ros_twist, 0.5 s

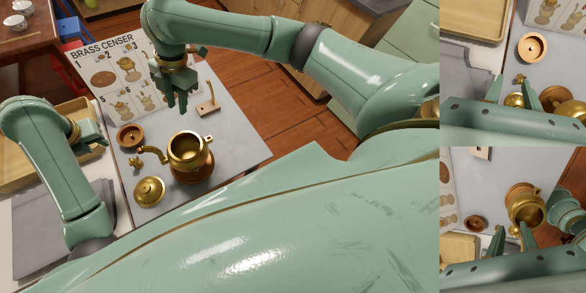R 432 -67 261, -9 16 -98, -87 -49 0, 31. L 468 193 186, 26 0 -97, 0 -100 0, 38. Base. Camera 96 -29 656, 39 -20 -90, -45 -89 0

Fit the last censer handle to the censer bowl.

right_twist: {linear: {x: 0.179, y: -0.209, z: -0.082}, angular: {x: -0.13, y: -0.15, z: 1.20}}
right_gripper: {position: 0.034}
left_twist: {linear: {x: 0.000, y: 0.000, z: 0.000}, angular: {x: 0.00, y: 0.00, z: 0.00}}
left_gripper: {position: 0.038}
cmd_vel: {linear: {x: 0.000, y: 0.000}, angular: {z: 0.000}}
